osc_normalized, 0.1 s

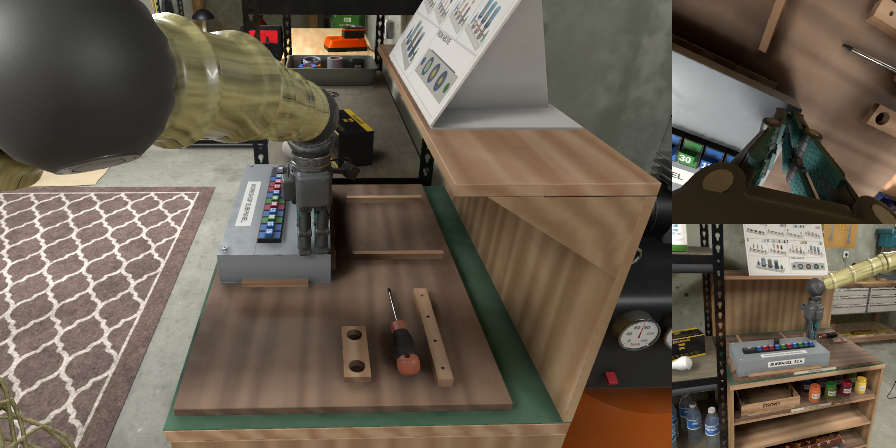R 758 -174 96, 0 0 -100, -28 -96 0, 8. Camera 472 -843 558, 38 77 -50, 90 -44 1

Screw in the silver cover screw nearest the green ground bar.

[0.001, 0.004, -0.001, -0.001, 0.000, -0.045, 0.99]
